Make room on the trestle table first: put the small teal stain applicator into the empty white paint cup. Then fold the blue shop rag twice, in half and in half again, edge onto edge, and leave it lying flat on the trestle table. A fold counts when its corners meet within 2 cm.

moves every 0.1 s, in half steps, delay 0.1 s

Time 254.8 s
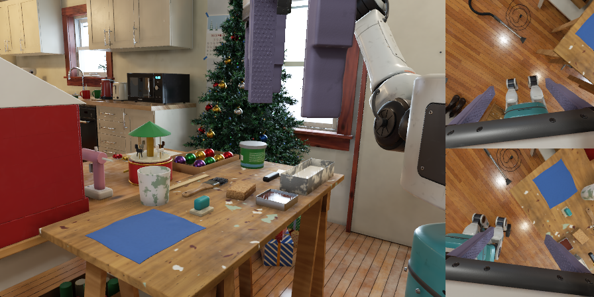C512 R519503408500600500483500598128e578458449 L515504326500600500482500598128e564452271

hold
R500506500 L500506500
R500520500e500518500 L500520500e500518500
R500536500e500536500 L500536500e500536500
R500544500e500544500 L500544500e500544500
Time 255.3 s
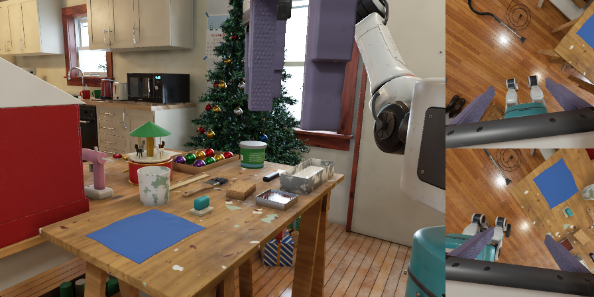C512 R519507408500600500483500598128e578460450 L515508326500600500482500598128e564453271

R500542500e500542500 L500542500e500542500
R500532500e500536498 L500532500e500538502
R500514500e500520498 Le501522502
R500502500 L500502500
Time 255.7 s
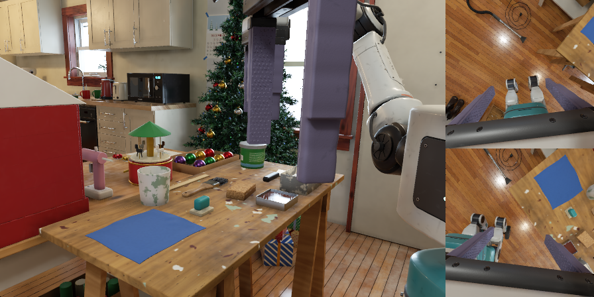C512 R519515408500600500483500598128e578469450 L515516326500600500482500598128e564462271

hold
hold
hold
R494512517502514500496e495510511
R486526534505530503490e493520523
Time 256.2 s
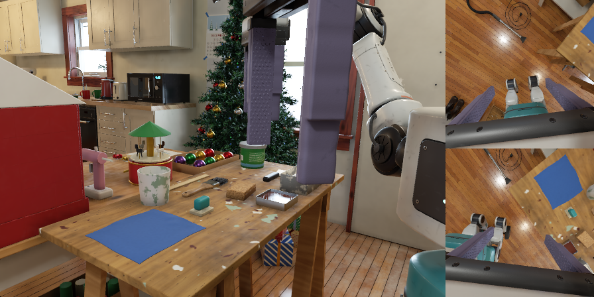C512 R519515408500600500483500598128e578469449 L515515326500600500482500598128e564463271

R479538548507542506500e499520522
R475542556509550506484
R474544560511554507500
R473546562511556507493
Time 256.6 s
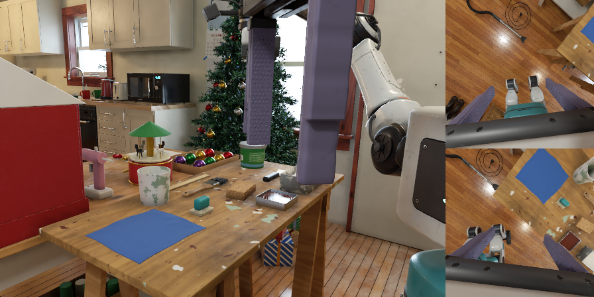C512 R515522418498600505513495599113e578473454 L515515326500600500482500598128e564463271

R473546564511556507500
R475546562511554507494
R475546562511554507500
R475546562511556507494
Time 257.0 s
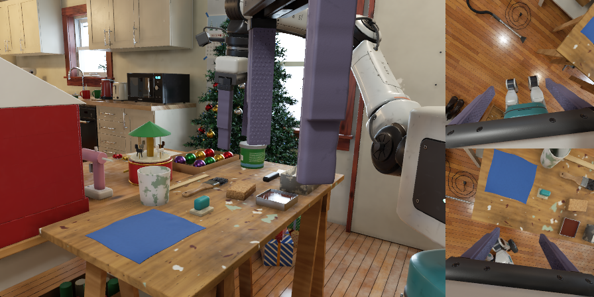C512 R509532432497599514553489584100e578474454 L515516326500600500482500598128e564463271

R475546562511556507500
R475544562511556507494e477504501
R475544562511556507500e470520514
R475546562510554509493e469520511
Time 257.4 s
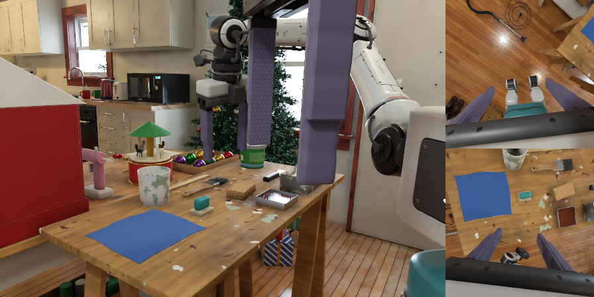C512 R504542446501597523584487553088e575474454 L515515326500600500482500598128e564463271

R475546562511554507500
R478544561511556507494
R478546559511556507500
R478546561510554509494
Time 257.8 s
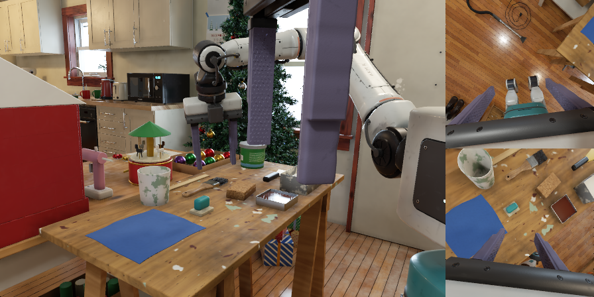C512 R499553459508596528599488513075e566477455 L515515326500600500482500598128e564463271

R476546560510554509500
R476546558511554507494
R479544555511552507500
R480540551511548507500
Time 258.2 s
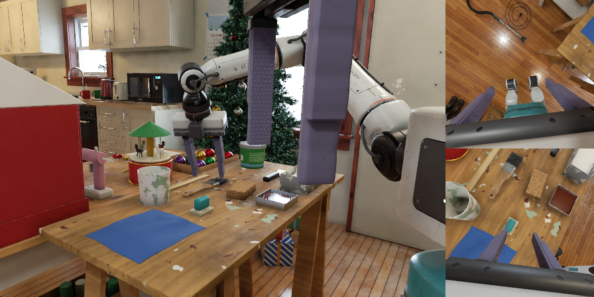C512 R494563472516594531595494470063e556480453 L515515326500600500482500598128e564463271

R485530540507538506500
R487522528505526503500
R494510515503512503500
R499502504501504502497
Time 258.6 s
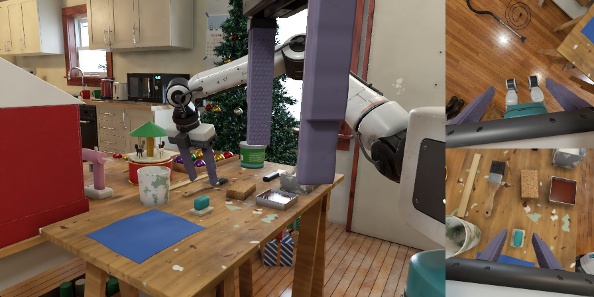C512 R490570482522593530582499443063e547485452 L515516326500600500482500598128e564463271

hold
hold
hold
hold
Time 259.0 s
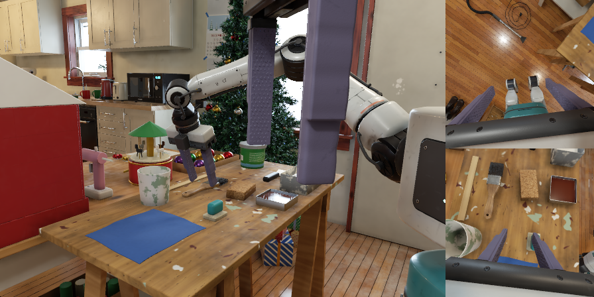C512 R490570482522593530581500441060e547485452 L515516326500600500482500598128e564463271

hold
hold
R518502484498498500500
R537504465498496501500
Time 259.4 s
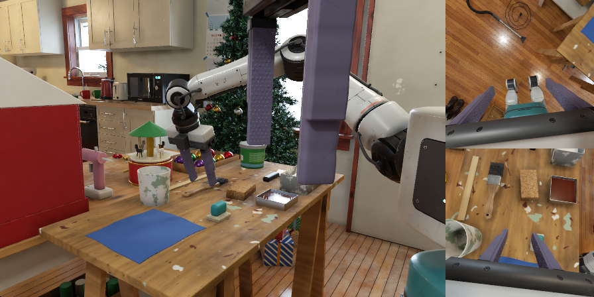C512 R490570482522593530581500441060e547485452 L515516326500600500482500598128e564463271

R549506456497494503500
R552510454495494503500
R536522467
R518534484
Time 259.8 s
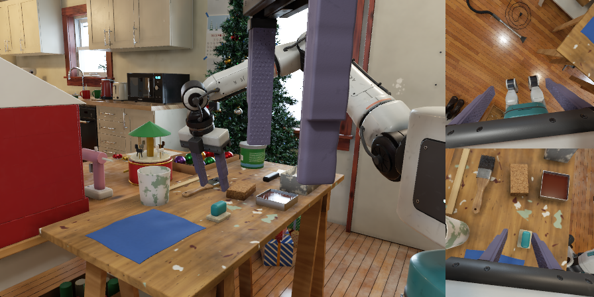C512 R500572473518594529583501445060e557481455 L515516326500600500482500598128e564463271

R505542495
R502546499
R500542500
R500536500
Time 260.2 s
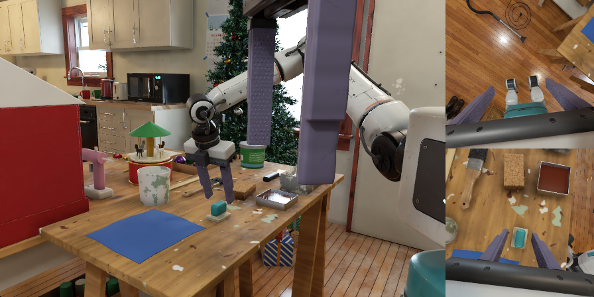C512 R502580471519594529583500445060e557483456 L515516326500600500482500598128e564463271

R500520500
R500506500
hold
hold
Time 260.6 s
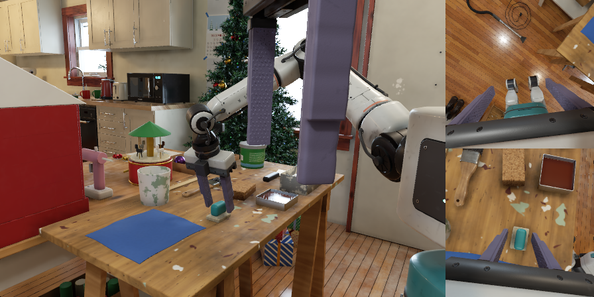C512 R502585471519594529583500445060e555485457 L515516326500600500482500598128e564463271

R500500500500500500460
R500500500500500500460
R500500500500500500460
R500500500500500500465
hold
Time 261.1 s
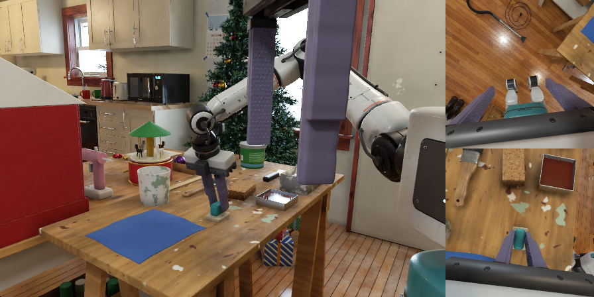C512 R502585471519594529583500445025e555485457 L515516326500600500482500598128e564463271

hold
hold
hold
R500496500
R500470500
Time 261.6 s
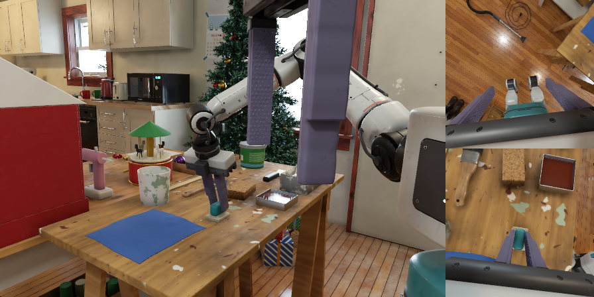C512 R502585471519594529583500445024e555485457 L515516326500600500482500598128e564463271

R500442500500496500500
R500420500500480500500e533466489
R500412502500464498500e545464490
R495406505500452498500e551472493
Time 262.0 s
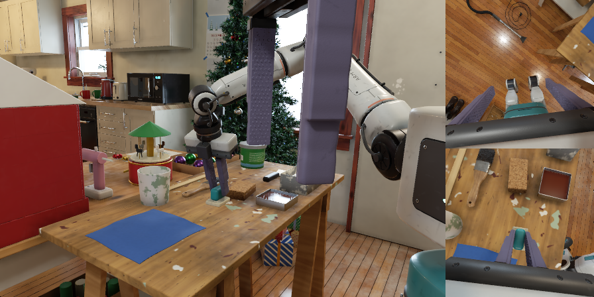C512 R502572471515594530589500454024e560481456 L515515326500600500482500598128e564463271

R483406510502446499500
R467428519502446500500
R448454529500446500500
R429482541500444498500
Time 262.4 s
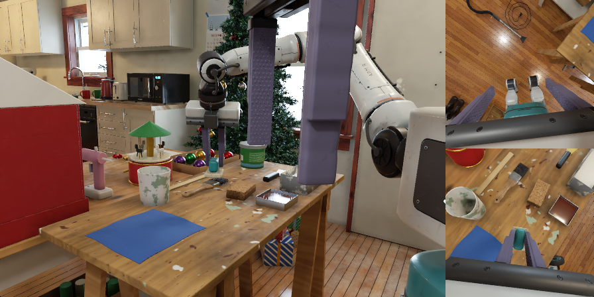C512 R497554474502594534600501492024e569477455 L515515326500600500482500598128e564463271

R415498548502444500500
R406504550501444502500
R403506554501444502500
R403506554501444502500
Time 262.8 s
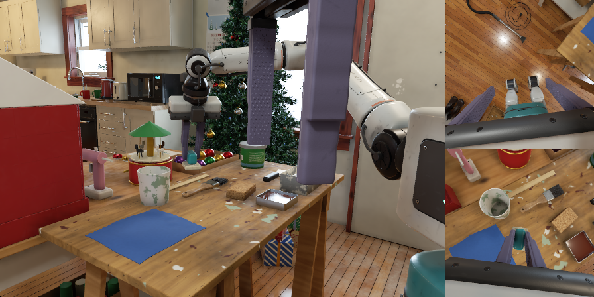C512 R478553485488594532594500534024e562484459 L515515326500600500482500598128e564463271

R404506552501446502500
R409506549503448503500
R416506544503452503500
R432502536501462502500
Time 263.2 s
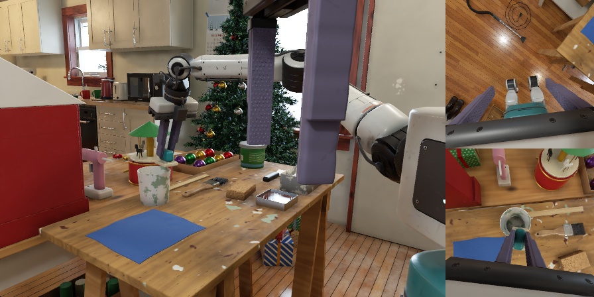C512 R458554496476594525573500568024e548492458 L515516326500600500482500598128e564463271

R449502525501472502500
R471502512501484502500
hold
hold
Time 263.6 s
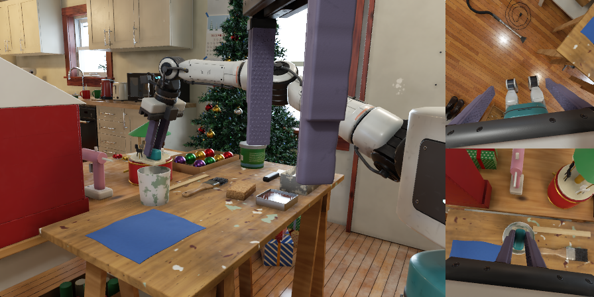C512 R449555500471593521560500580024e536500453 L515516326500600500482500598128e564463271

hold
R500528502
R500558502
R500576502
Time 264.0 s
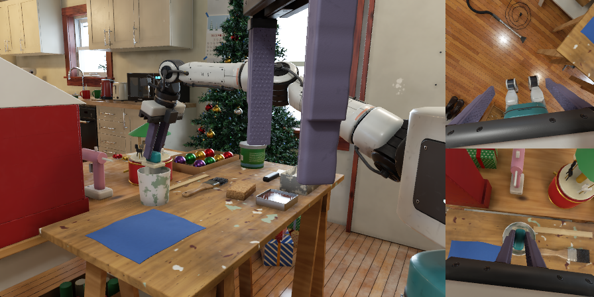C512 R449559500471593521560500580024e536500453 L515516326500600500482500598128e564463271

R500576500
R500568498
R500556498
R500544500
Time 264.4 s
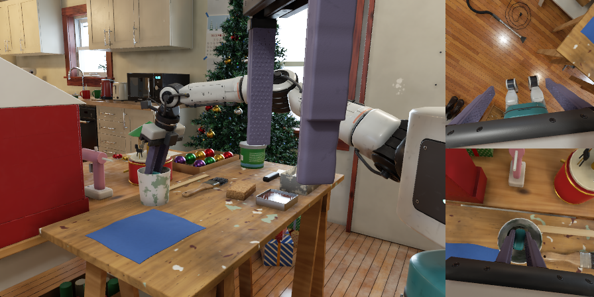C512 R449575500471593522560500580024e538505456 L515516326500600500482500598128e564463271

R500534500
R500530500
R500528500500500500510
R500518500500500500507
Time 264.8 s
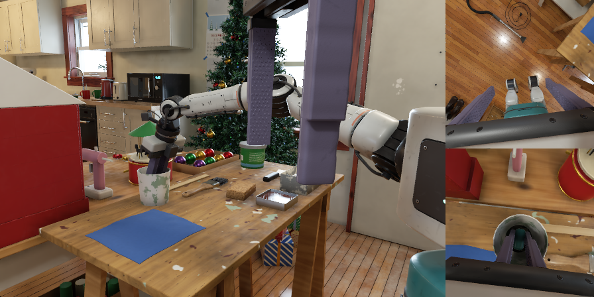C512 R449582500471593521560500580024e537507457 L515516326500600500482500598128e564463271

hold
hold
hold
hold
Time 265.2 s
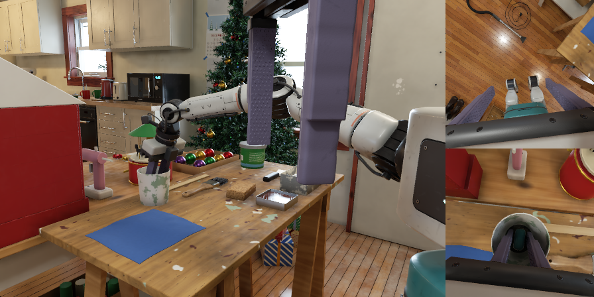C512 R449584500471593522560500580031e537508457 L515515326500600500482500598128e564463271

hold
hold
R500468500
R500432500
R500400498
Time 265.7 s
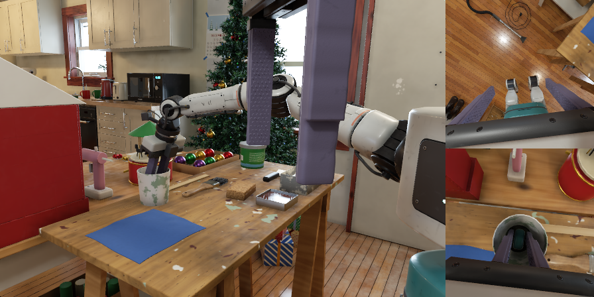C512 R449579500471593521560500580031e537507457 L515516326500600500482500598128e564463271

R502386492500500498500
R513400462496500493500
R527430426491500488500
R538472398488500483500
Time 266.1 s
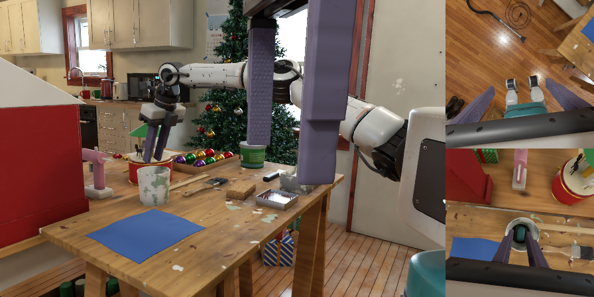C512 R451557495474595519560500580031e538499454 L515516326500600500482500598128e564463271

R541506382488500483511
R542538380488500483500
R543560385488500483519
R542572391488500483500e506506508
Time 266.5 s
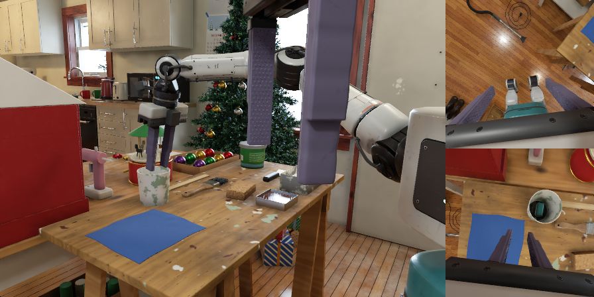C512 R460560470486598511560500580049e544491454 L515516326500600500482500598128e564463271

R539572392487500485509
R538570398487500487500
R533566409489500487500
R523564436492500490500
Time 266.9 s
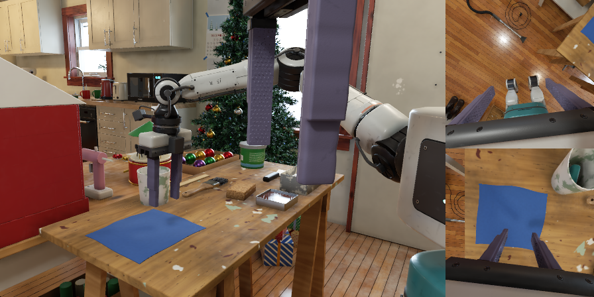C512 R469575447497600503560500580059e544492455 L515516326500600500482500598128e564463271

R514562458495498495500
R507556479
R502548492
R500538498
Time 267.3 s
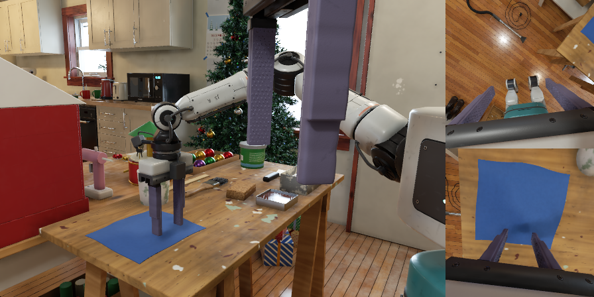C512 R471588439500600501560499580059e541494453 L515516326500600500482500598128e564463271

R500526500
R500512500
hold
hold
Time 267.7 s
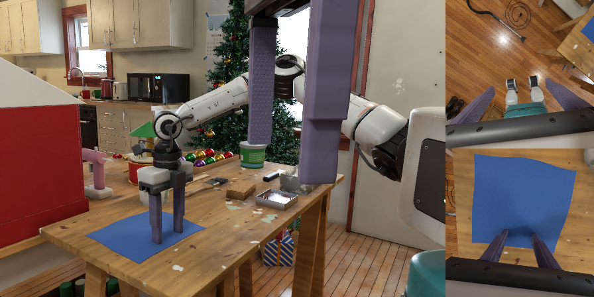C512 R471592439500600500560500580059e539496454 L515515326500600500482500598128e564463271

R520508492
R539508484
R550506481
R549506483
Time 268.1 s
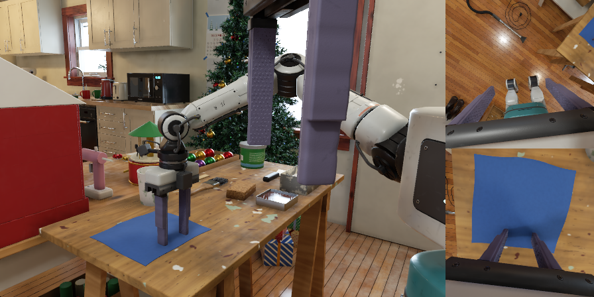C512 R476592437499600500560500580059e542495455 L515516326500600500482500598128e564463271

R545502484
R536496486
R517478490
R493456494500500500497
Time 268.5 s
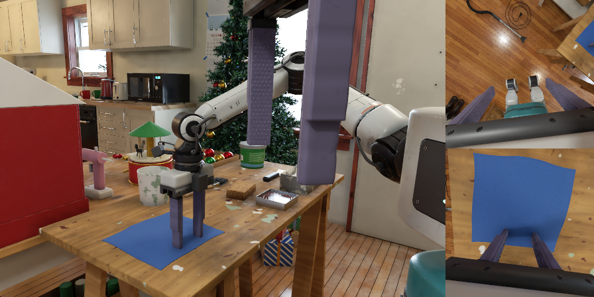C512 R484591433500600500560500580059e548494458 L515516326500600500482500598128e564463271

R463434490
R439422480
R420424471500500498491
R413434470500500500490
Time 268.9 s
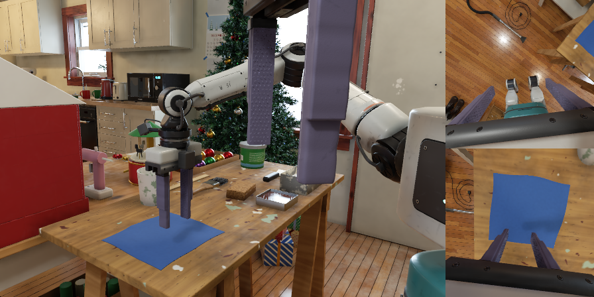C512 R475576430500600500560500580049e545489454 L515515326500600500482500598128e564463271

R428450473
R449464480
R473482492
hold
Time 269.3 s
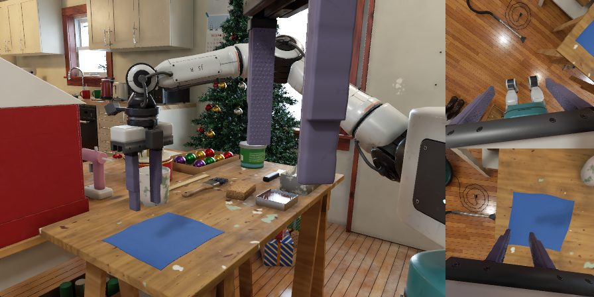C512 R461566425500600500560500580046e534487441 L515516326500600500482500598128e564463271

R500500502
hold
R498502501
R487522505
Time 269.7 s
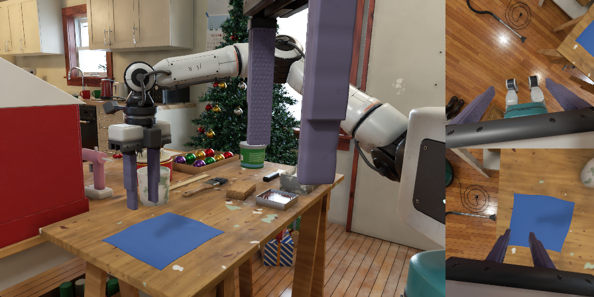C512 R460566425500600500560500580046e533487441 L515515326500600500482500598128e564463271

R471544512
R458564515
R453572518
R461568516500500500500
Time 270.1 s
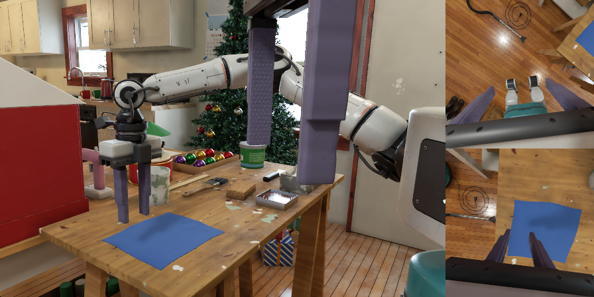C512 R454577427500600500560500580046e528492438 L515516326500600500482500598128e564463271

R475560511
R487548505
R493538503
R498528500
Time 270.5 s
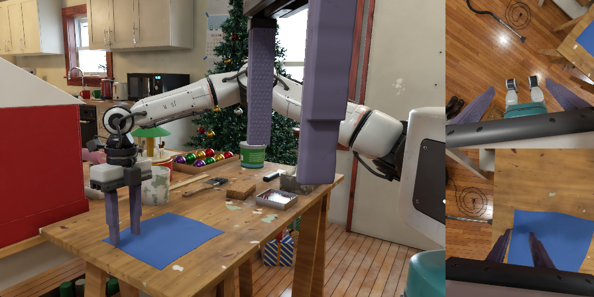C512 R449589429501600500560500580046e521501435 L515516326500600500482500598128e564463271

R500520500
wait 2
R500506500
hold
R500504500500500500493
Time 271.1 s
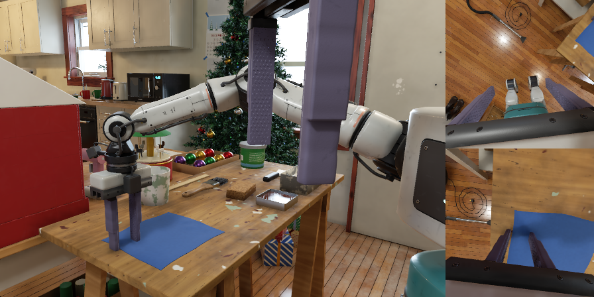C512 R449592429500600500560500580046e520503435 L515515326500600500482500598128e564463271

hold
hold
hold
R500504500498500500493
hold
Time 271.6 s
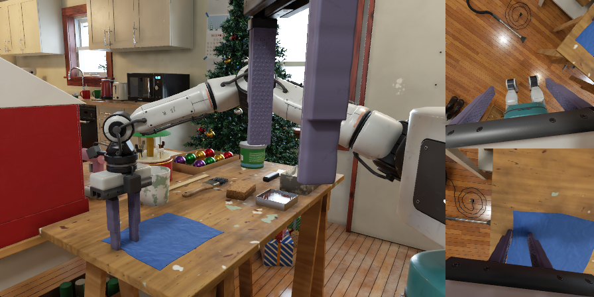C512 R449592429500600501560499580039e520503435 L515515326500600500482500598128e564463271

R500504500500500502493
hold
R500506500500500500493
hold
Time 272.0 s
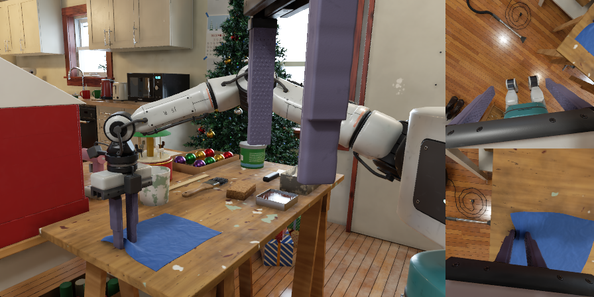C512 R449592429500600500560500580026e520503435 L515515326500600500482500598128e564463271

R500506498498500500493
hold
R500506500498500500496
hold
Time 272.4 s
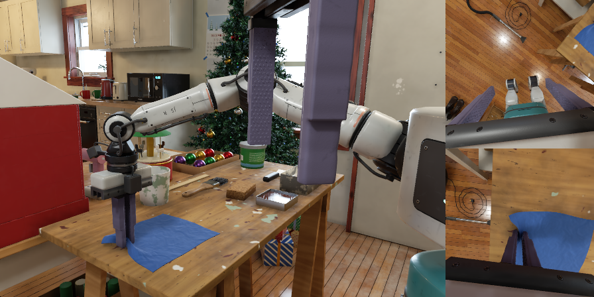C512 R449592429500600500560500580012e520503435 L515515326500600500482500598128e564463271

R500506500500500500497
hold
hold
hold
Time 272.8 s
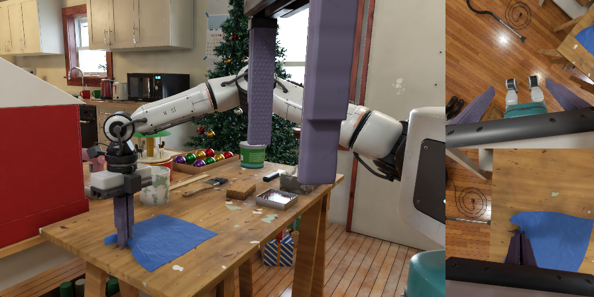C512 R449592429500600500560500580003e520503435 L515515326500600500482500598128e564463271

R502502500492502506497
R503498503485502513500
R505494503480502514500
R505490503480502514504
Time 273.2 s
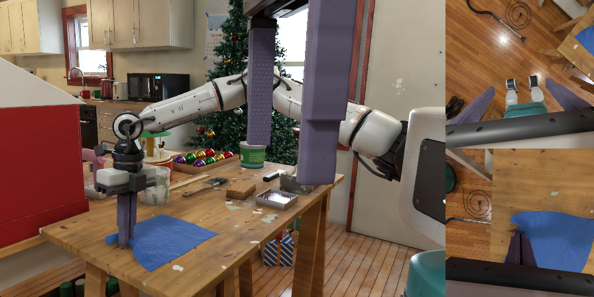C512 R449591430494600493560509579003e524502440 L515516326500600500482500598128e564463271

R504488501480504516500
R504488501480504516500
R505490503480502514500
R505490503480502514500
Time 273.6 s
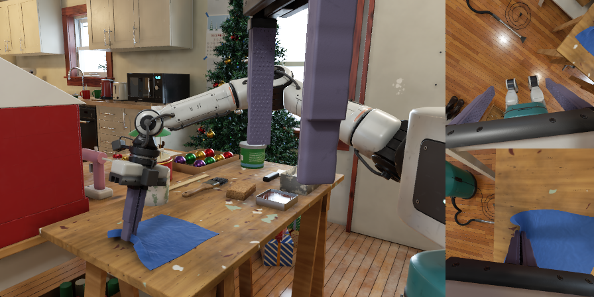C512 R450589430482596479560528575003e533502451 L515515326500600500482500598128e564463271

R505490503480504514500
R507490504482504514500
R509492506482504516500
R512494509482506516500
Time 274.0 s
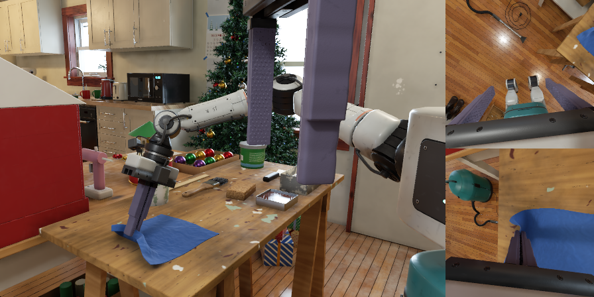C512 R451587431471590466558545568003e542507460 L515516326500600500482500598128e564463271

R514496509480506516500
R514496509480506516500
R514496509482506516500
R516496510482506516500
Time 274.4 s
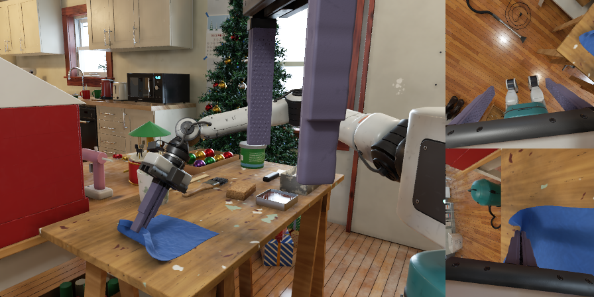C512 R454586433458579455554561558003e554516469 L515516326500600500482500598128e564463271

R522496513481504518500
R528496519481502518500
R536498523481502518500e570594508
R540500530482500516500e566582499
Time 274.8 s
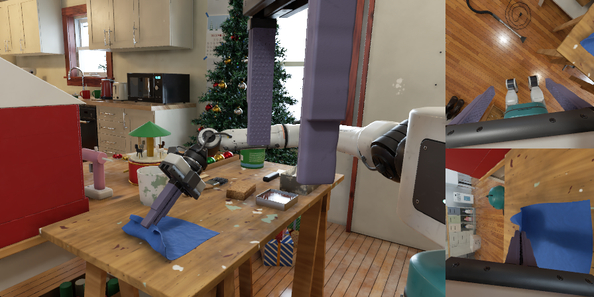C512 R460585437447566447546575547003e569533475 L515516326500600500482500598128e564463271

R536500539488490509500e538552494
R527496543493482504500e501518496
R518494547498482501500e479488501
R511492552500484500500
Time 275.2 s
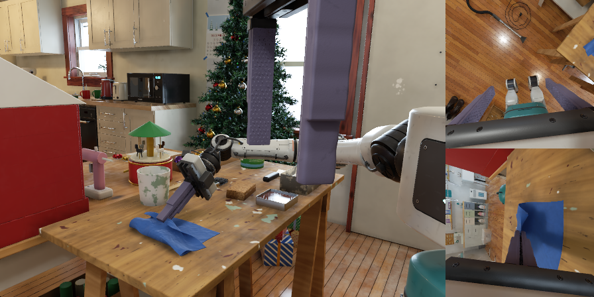C512 R467584445447557437537582543003e577545474 L515516326500600500482500598128e564463271

R504490552
R500490545
R498496526
R498498510
